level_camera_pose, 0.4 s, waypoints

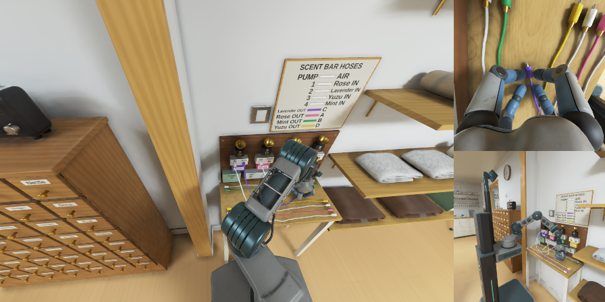R 429 786 516, 18 98 5, -45 13 -88, 27, tips 0 -23 157, 24 0 157, 0 24 157, -22 0 157. Base. Camera 808, 0 66 75, 100 0 0
R607696379518598505455513412027t500500500i500500500m500500500r500500500 B500500500

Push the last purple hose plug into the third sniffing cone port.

R607695379521598506455515412027i499500500m500500501r499500500
